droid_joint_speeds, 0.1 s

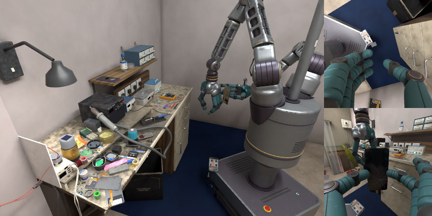R joints 48 70 22 108 41 58 -72, 500 6 811, 0 100 2, 100 0 0, 52, tips 0 -41 214, 37 125 232, 0 39 219, -37 124 232. L joints -41 48 -61 141 73 22 125, 409 255 774, 0 -1 -100, 92 40 0, 34, tips 0 33 232, 37 -30 234, 0 -30 235, -37 -30 234. Torso joints 21. Camera -702 1115 1503, 81 -34 -47, -39 -92 -1

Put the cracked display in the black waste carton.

[0.00, 0.00, 0.00, 0.01, 0.00, -0.01, 0.00, 0.82, 0.000, 0.000, 0.000, 0.000, 0.000, 0.000, 0.000, 0.000, 0.000, 0.000, 0.000, 0.000, -0.47, -0.12, -0.38, -0.04, -0.63, 0.18, -0.03, 0.83, 0.000, 0.000, 0.000, 0.000, 0.000, 0.000, 0.000, 0.000, 0.000, 0.000, 0.000, 0.000, 0.000]
